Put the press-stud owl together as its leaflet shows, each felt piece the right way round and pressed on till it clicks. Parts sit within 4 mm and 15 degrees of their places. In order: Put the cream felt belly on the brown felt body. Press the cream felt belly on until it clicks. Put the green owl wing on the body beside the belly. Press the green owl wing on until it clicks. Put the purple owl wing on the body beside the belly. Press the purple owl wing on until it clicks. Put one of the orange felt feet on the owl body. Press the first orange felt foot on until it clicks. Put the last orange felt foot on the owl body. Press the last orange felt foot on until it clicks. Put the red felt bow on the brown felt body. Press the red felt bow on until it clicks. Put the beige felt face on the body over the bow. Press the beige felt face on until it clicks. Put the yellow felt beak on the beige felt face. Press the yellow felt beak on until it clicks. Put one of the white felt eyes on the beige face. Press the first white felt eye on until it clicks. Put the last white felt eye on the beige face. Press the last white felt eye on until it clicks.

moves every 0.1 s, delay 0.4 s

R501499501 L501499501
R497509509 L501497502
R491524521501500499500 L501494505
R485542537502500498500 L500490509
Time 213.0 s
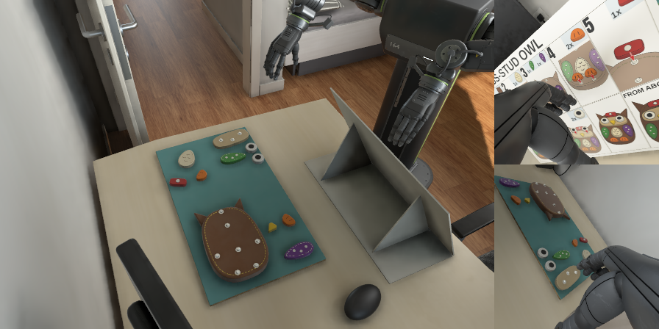C548 R526651484500600500431500428081t513490603i518589604m503590605r489590602l476588586e532605576 L598659427500600500569500572081t513510603i518411604m503410605r489410602l476412586e686600421

R482557551503500497500 L500486513
R483565560503500496500 L500484515
R486567564504500496500 L501482516
R491566566504500496500 L501482516
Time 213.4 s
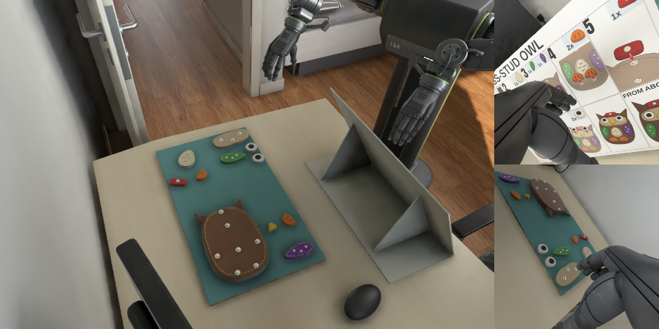C548 R524655487501600501431501428081t513490603i518589604m503590605r489590602l476588586e531607579 L599658428500600500569500572081t513510603i518411604m503410605r489410602l476412586e686600421

R496563567504500496500 L501482516e496484508
R502560567504500496500 L501482516e496479511
R507557568504500496500 L501482516e497478512
R511554568504501496500 L501482516e497481511
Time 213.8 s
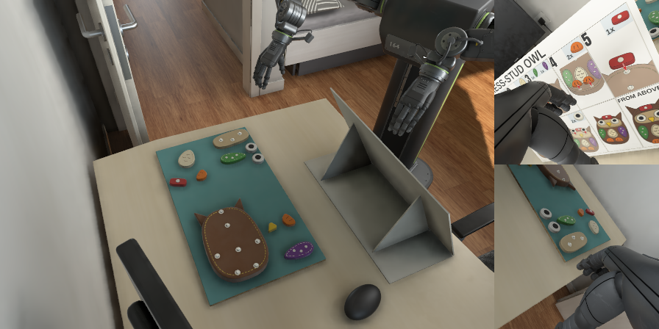C548 R519673503504600503431505428081t513490603i518589604m503590605r489590602l476588586e533620594 L598654432500600500569500572081t513510603i518411604m503410605r489410602l476412586e685597422

R516551569504501496500e544517543 L501482516e497481512
R522548569504500495500e545507540 L501482515e498479514
R527545570505500496500e547500537 L501482515e498479515
R532541571505500496500e551498535 L501483514
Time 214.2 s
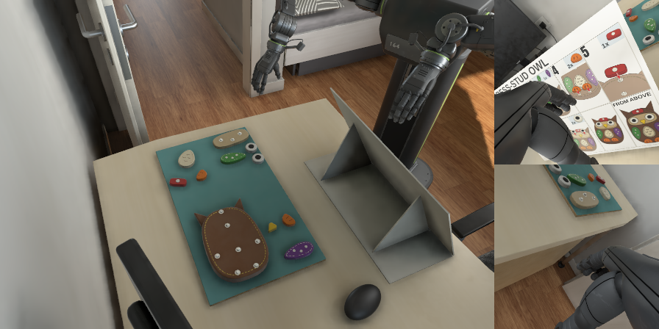C548 R518695527509599508432512428081t513490603i518589604m503590605r489590602l476588586e543632611 L598648438500600500569500572081t513510603i518411604m503410605r489410602l476412586e684592425

R537538571505500496500e553495532 L501486512
R542535571504500496500e557492529 L501490508
R547533571504500496500e556485525
R547527566504501496500e551483519
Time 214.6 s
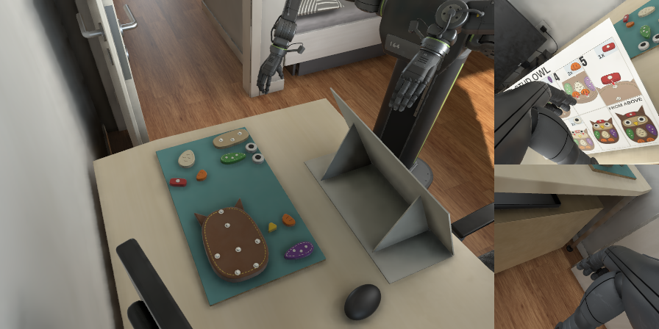C548 R525711549514598512432518429081t513490603i518589604m503590605r489590602l476588586e557637625 L598642443500600500569500572081t513510603i518411604m503410605r489410602l476412586e684585429

R544522556504501496500e543483514
R533514540
R520507523
hold
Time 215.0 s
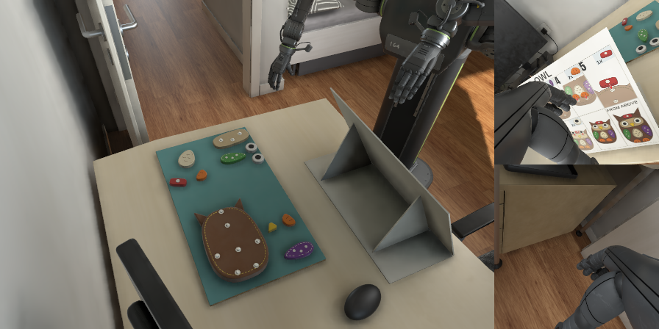C548 R538722572518597516433524430081t513490603i518589604m503590605r489590602l476588586e575634635 L598639445500600500569500572081t513510603i518411604m503410605r489410602l476412586e683582431

hold
hold
hold
hold
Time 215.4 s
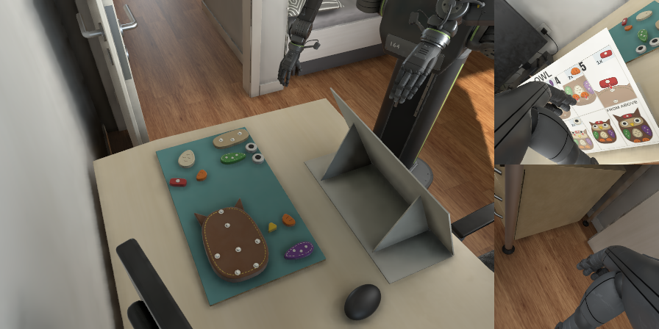C548 R548727584520596518433527431081t513490603i518589604m503590605r489590602l476588586e586630639 L598639445500600500569500572081t513510603i518411604m503410605r489410602l476412586e683582431

hold
L502499500
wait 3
B500499499
B499494496
B498485489
L500499502 B496475481
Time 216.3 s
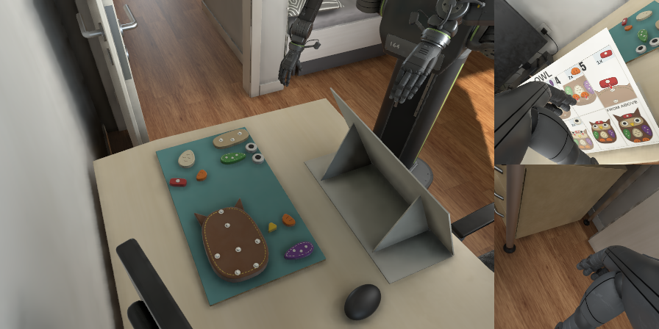C548 R548727585521596519433528431081t513490603i518589604m503590605r489590602l476588586e587629639 L598639445500600500569500572081t513510603i518411604m503410605r489410602l476412586e683582431

B495465473
B493456467
B492449462
R501500501 B490444458
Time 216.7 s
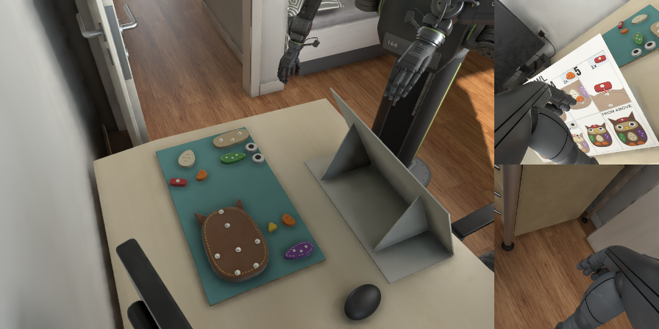C548 R547726588521596519432528432081t513490603i518589604m503590605r489590602l476588586e586629642 L596639447500600501570500571081t513510603i518411604m503410605r489410602l476412586e680582433

B489440454
B489437452
B489436452
B489437452
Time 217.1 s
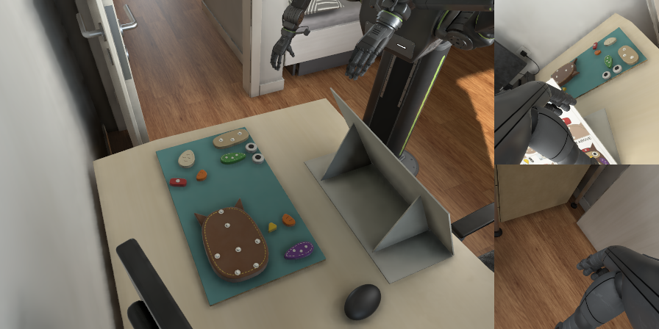C548 R540727618523596516425528440081t513490603i518589604m503590605r489590602l476588586e586629663 L572639473500600500578500563081t513510603i518411604m503410605r489410602l476412586e659582446

B490439454
B491443457
B491449461
B492456467
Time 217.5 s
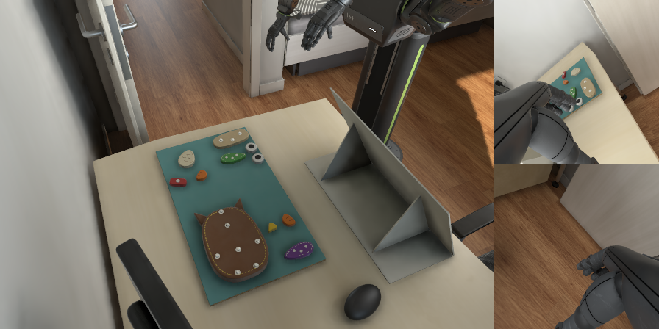C548 R537727656525596512417528451081t513490603i518589604m503590605r489590602l476588586e588629694 L547639508500600500586500551081t513510603i518411604m503410605r489410602l476412586e630582469

B494464473
B496473480
B498483487
hold
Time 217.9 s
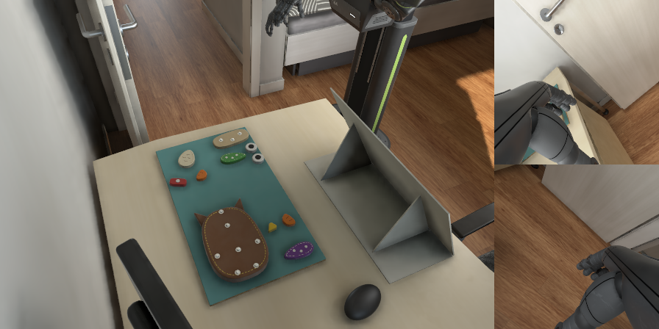C548 R539727690527596509412528462081t513490603i518589604m503590605r489590602l476588586e595629722 L530639542500600500592500540081t513510603i518411604m503410605r489410602l476412586e606582493

hold
hold
hold
hold
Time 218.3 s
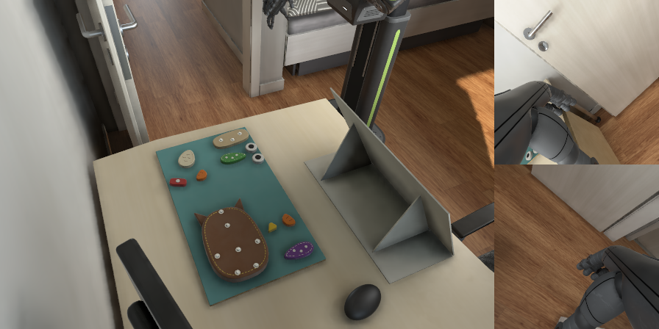C548 R541727704527596507410528467081t513490603i518589604m503590605r489590602l476588586e599629735 L524639557500600500594500535081t513510603i518411604m503410605r489410602l476412586e596583506

hold
hold
hold
L501499499
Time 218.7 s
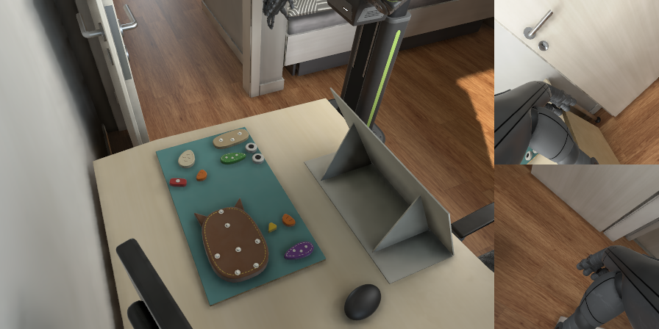C548 R541727703527596508410528467081t513490603i518589604m503590605r489590602l476588586e599629735 L525639556500600500594500535081t513510603i518411604m503410605r489410602l476412586e595582506

R501494500e500495500 L501494500e500495500
R501486500e500487500 L501486500e500487500
R501478500e500479500 L501478500e500479500
R501475500e499475500 L502476499e500475500
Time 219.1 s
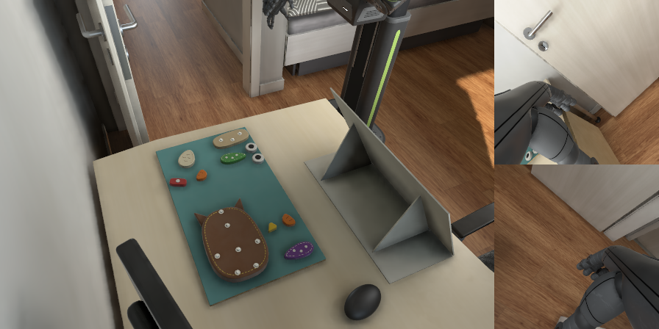C548 R541727703527596508410528467081t513490603i518589604m503590605r489590602l476588586e599629735 L525639556500600500594500535081t513510603i518411604m503410605r489410602l476412586e595582506

R501478500e499479500 L502479499e500478500
L501487499
hold
hold
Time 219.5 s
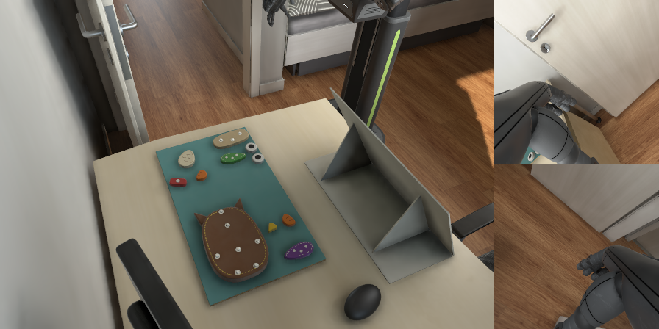C548 R541723704527596508410528467081t513490603i518589604m503590605r489590602l476588586e599626735 L524636556500600500594500535081t513510603i518411604m503410605r489410602l476412586e595579506

hold
hold
hold
L499499501502500501500
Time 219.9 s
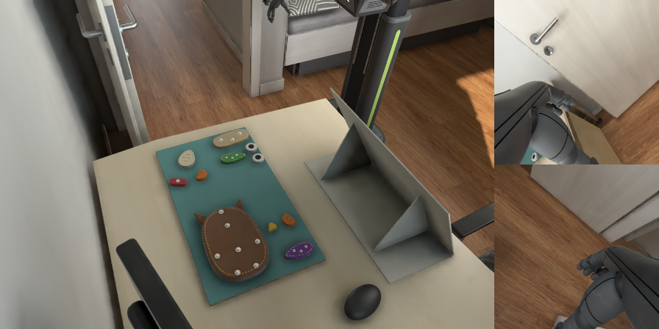C548 R541718704527596508410528467081t513490603i518589604m503590605r489590602l476588586e599621735 L524631556500600500594500535081t513510603i518411604m503410605r489410602l476412586e595574506

L494498502506501504500
L487497504512503509500e501517485
L480494505518504514500e502529477
L474490503525504519500e505541470
L470485497530503524500e511552465
L468479486534502529500e519561463
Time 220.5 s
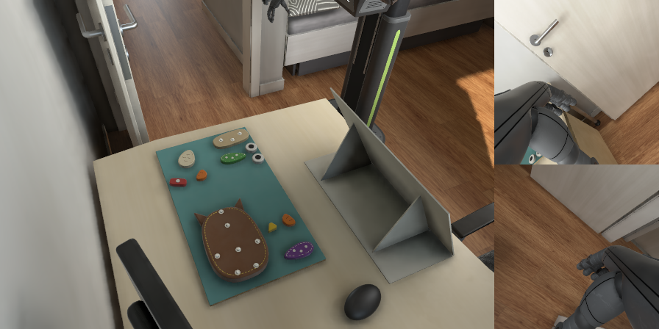C548 R541718704527596508410528467081t513490603i518589604m503590605r489590602l476588586e599621735 L523630557498600503594501534081t513510603i518411604m503410605r489410602l476412586e595574506

L471474471536500533500e530569463
L479472452535498536500e543573467
L492473434531496538500e558573473
L508479418524495538500e572565482
